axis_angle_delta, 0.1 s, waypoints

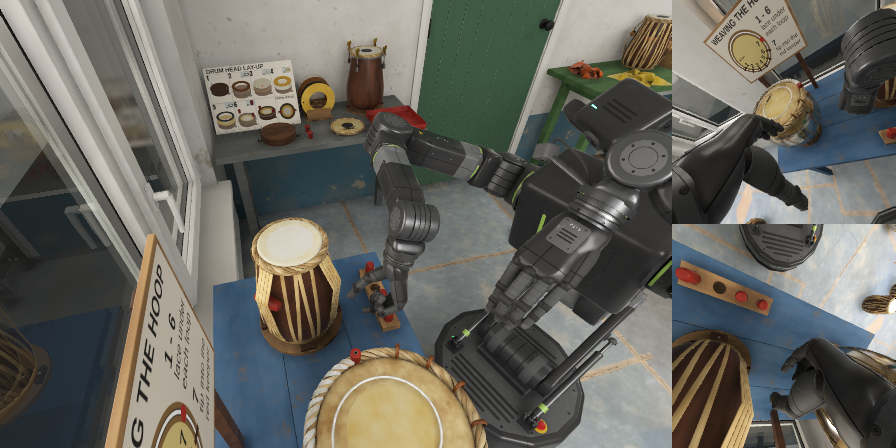R 575 -159 192, 72 -34 -61, -41 50 -76, 20, tips 15 22 124, 15 71 126, 7 44 74, -10 40 66, -21 39 59. L 439 58 370, 0 0 -100, -100 0 0, 96, tips 15 12 123, 21 -106 124, 4 -106 125, -13 -107 122, -28 -104 102. Base. Camera 842 185 802, -39 -63 -67, -84 54 -2

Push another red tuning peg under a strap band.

right position: -1.8 -0.3 -0.6; rotation: 0.70 0.67 0.26 5.8; gripper: 2.1; thumb: 0.0 0.0 0.0; index: 0.0 0.0 0.0; middle: 0.0 0.0 0.0; ring: 0.0 0.0 0.0; little: -0.1 0.0 0.0
left position: 0.0 0.0 -0.1; rotation: 0.21 -0.95 0.23 0.1
base: 0.0 0.0 0.0
